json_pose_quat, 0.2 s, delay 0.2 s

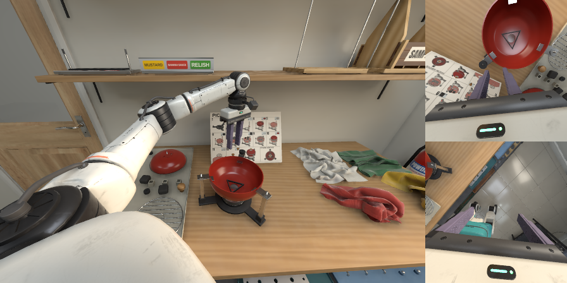R 336 -162 1258, 0 0 -100, 0 -100 0, 128. L 545 422 1058, 1 1 -100, -100 3 -1, 39. Base. Head 50 30. Camera 128 69 1381, 56 66 -50, 77 -64 0
{"right": {"position": [0.336, -0.162, 1.258], "rotation": [0.000, -1.000, 0.000, 0.000], "gripper": 0.128}, "left": {"position": [0.545, 0.422, 1.058], "rotation": [0.005, -0.696, 0.718, -0.001], "gripper": 0.039}, "base": [0.000, 0.000, 0.000], "head": [0.873, 0.522]}

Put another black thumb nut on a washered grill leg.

{"right": {"position": [0.336, -0.161, 1.258]}, "left": {"position": [0.461, 0.463, 1.032], "rotation": [0.001, -0.843, 0.537, -0.002]}}
